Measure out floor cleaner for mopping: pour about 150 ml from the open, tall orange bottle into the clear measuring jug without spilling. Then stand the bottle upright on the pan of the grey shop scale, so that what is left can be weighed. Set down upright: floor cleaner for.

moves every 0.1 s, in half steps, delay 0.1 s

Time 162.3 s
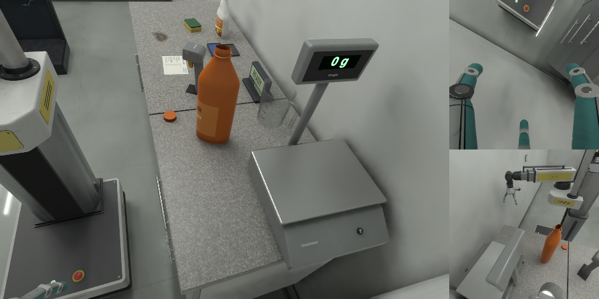C550 R436633256501600499595499530142t500418647i571541647m429541647e419572275

hold
R501500504
R502500513497498501500
R505500527497494501500
R510500544495490502500
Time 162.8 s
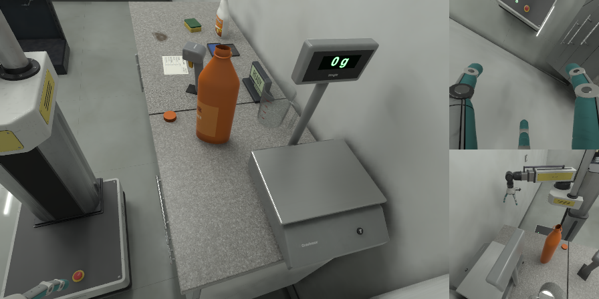C550 R437633259500600498595500532142t500418647i571541647m429541647e419572278

R517500564497484503500
R524500581497478503500
R529500596498474506500
R532500605500472506500
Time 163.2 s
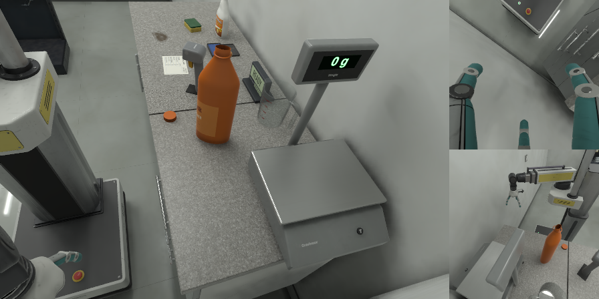C550 R441633274498600495589504545142t500418647i571541647m429541647e423572293

R535500610502470507500
R535500610502468505500
R531500613502468505500
R527500614502468507500
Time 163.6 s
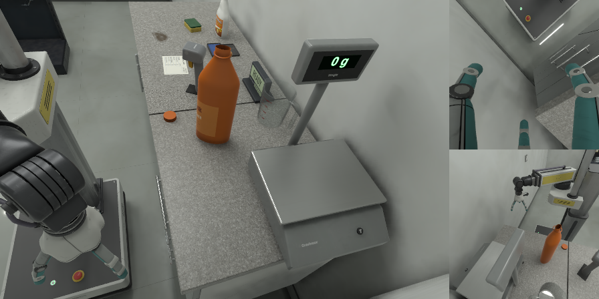C550 R449633297494600495577508564142t500418647i571541647m429541647e430572312

R523498613504468508500
R521498612504466506500
R518498615504466506500
R515500616502466505500
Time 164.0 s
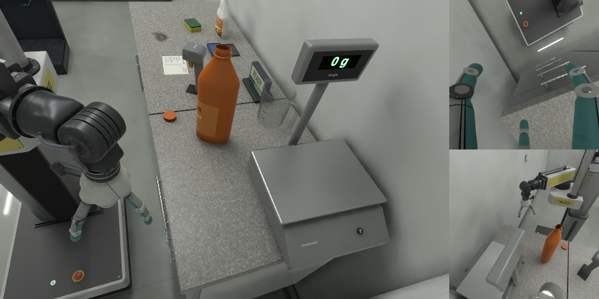C550 R453633321490599494559510580142t500418647i571541647m429541647e435572330

R512500615502466505500
R509500616503466503500
R505500617501466503500
R503500616502466501500
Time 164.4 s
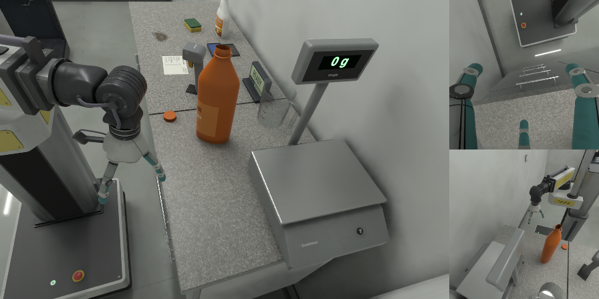C550 R455633342489599493540511591142t500418647i571541647m429541647e437572345

R503502616503468499500
R503502616503468497500
R503502616503468492500
R503500616504468489500
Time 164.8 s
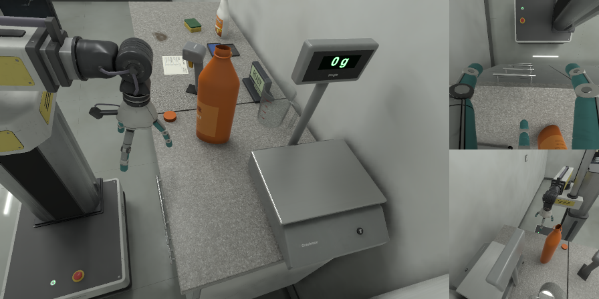C550 R457633369493599490515511598142t500418647i571541647m429541647e436572370

R507500615505472485500
R513500615507474479500
R521500606510478474500
R527496591510484472500
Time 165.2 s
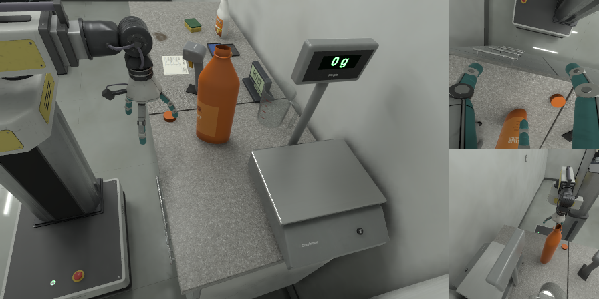C550 R460633393509599494497506600142t500418647i571541647m429541647e431572387

R531494568511490474500
R528492551510494478500
R523492532509498482500
R515494518507500488500
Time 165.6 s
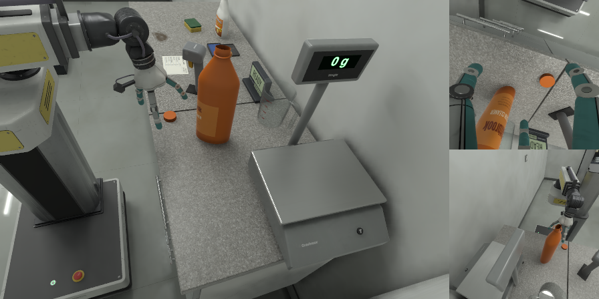C550 R466631405525597501493501600142t500418647i571541647m429541647e429572392

R508496507
hold
hold
hold
R508496501499498496500
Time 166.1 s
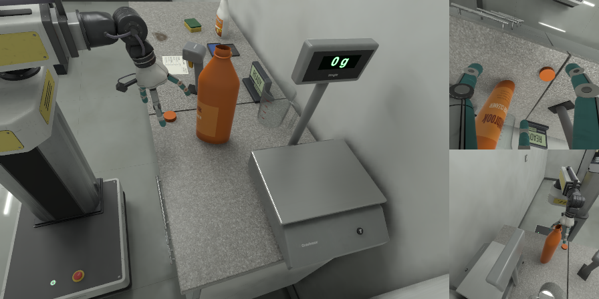C550 R467631406527596502493500600142t500418647i571541647m429541647e428572393

R518494502502498490500
R533488503502500482500
R548482502503502474500
R562472505501500467500
